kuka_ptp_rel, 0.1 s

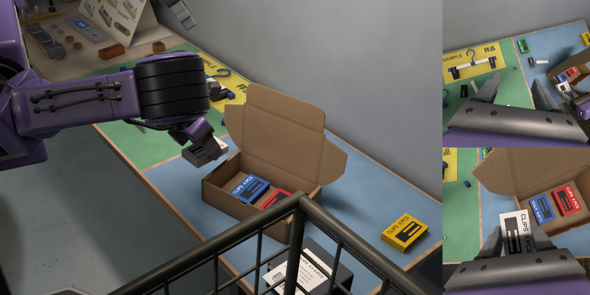R joints 113 36 49 126 40 58 70, 465 -83 925, 47 17 -87, 34 -94 0, 57. L joints 87 59 111 123 41 104 18, 512 178 1124, 52 -11 -85, -20 -98 0, 68. Torso joints 786. Base. Camera 149 -969 1632, 29 74 -60, 93 -36 1

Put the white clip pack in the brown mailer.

R: PTP_REL {A1 0.74, A2 2.02, A3 -1.70, A4 -2.80, A5 4.66, A6 -4.16, A7 -6.76}
R: GRIP(56.0)
L: PTP_REL {A1 -0.04, A2 0.07, A3 0.02, A4 0.01, A5 0.04, A6 -0.06, A7 -0.02}
